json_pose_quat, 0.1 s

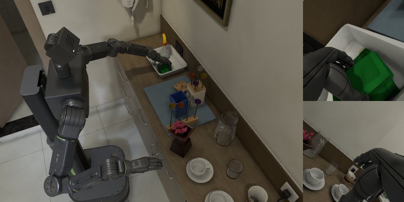R 389 -428 295, 53 5 -85, 84 8 53, 81, tips 13 -10 103, 18 89 104, 3 90 105, -11 90 102, -24 88 86. L 629 477 25, 5 0 -100, -99 -9 -5, 64, tips 13 -1 104, 17 -77 105, 4 -78 105, -10 -78 102, -23 -79 90. Base. Camera 347 -972 1394, 7 64 -76, 99 -16 -4
{"right": {"position": [0.389, -0.428, 0.295], "rotation": [0.186, 0.648, 0.710, 0.204], "gripper": 0.081, "thumb": [0.013, -0.010, 0.103], "index": [0.018, 0.089, 0.104], "middle": [0.003, 0.090, 0.105], "ring": [-0.011, 0.090, 0.102], "little": [-0.024, 0.088, 0.086]}, "left": {"position": [0.629, 0.477, 0.025], "rotation": [0.018, -0.738, 0.674, -0.016], "gripper": 0.064, "thumb": [0.013, -0.001, 0.104], "index": [0.017, -0.077, 0.105], "middle": [0.004, -0.078, 0.105], "ring": [-0.010, -0.078, 0.102], "little": [-0.023, -0.079, 0.090]}, "base": [0.000, 0.000, 0.000]}

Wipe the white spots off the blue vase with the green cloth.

{"right": {"rotation": [0.186, 0.648, 0.710, 0.205]}, "left": {"position": [0.629, 0.477, 0.023], "rotation": [0.019, -0.738, 0.674, -0.017], "gripper": 0.055, "thumb": [0.013, -0.006, 0.104], "index": [0.017, -0.071, 0.105], "middle": [0.004, -0.073, 0.105], "ring": [-0.010, -0.073, 0.102], "little": [-0.023, -0.075, 0.092]}}
